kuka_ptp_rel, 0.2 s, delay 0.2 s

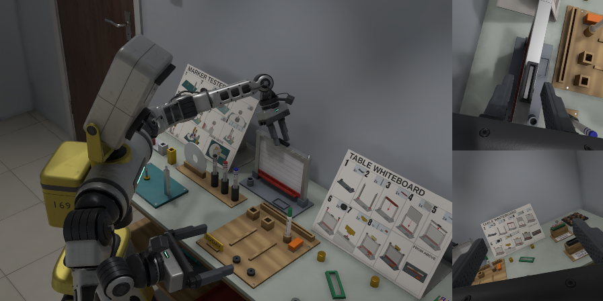R joints 12 39 52 139 -84 82 2, 345 -298 480, 81 58 -7, 57 -82 -10, 110. L joints 32 69 -8 63 -92 88 -60, 457 561 218, 38 -31 -87, -64 -77 0, 36. Torso joints 443. Base. Camera 468 -1180 1310, -10 83 -55, 99 13 2

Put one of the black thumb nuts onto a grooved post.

R: PTP_REL {A1 -0.03, A2 -0.05, A3 0.03, A4 0.00, A5 0.01, A6 0.02, A7 -0.05}
L: PTP_REL {A1 -2.62, A2 3.33, A3 2.97, A4 9.17, A5 -0.74, A6 1.01, A7 14.68}
